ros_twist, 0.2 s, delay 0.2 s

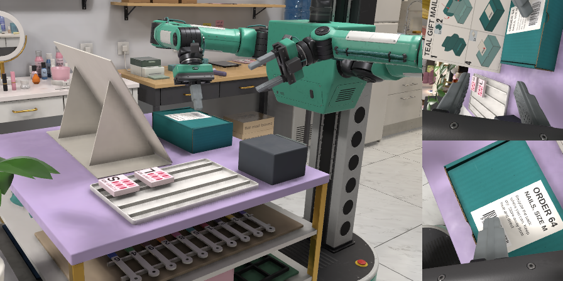R 597 44 94, 14 48 -87, 96 -27 1, 0. L 516 201 196, 83 -34 -43, -46 0 -89, 60. Base. Camera 1355 1117 406, -57 -76 -30, -80 59 3

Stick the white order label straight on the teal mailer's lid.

right_twist: {linear: {x: -0.002, y: -0.003, z: -0.024}, angular: {x: 0.00, y: 0.00, z: 0.00}}
right_gripper: {position: 0.000}
left_twist: {linear: {x: 0.000, y: 0.000, z: 0.000}, angular: {x: 0.00, y: 0.00, z: 0.00}}
left_gripper: {position: 0.060}
cmd_vel: {linear: {x: 0.000, y: 0.000}, angular: {z: 0.00}}
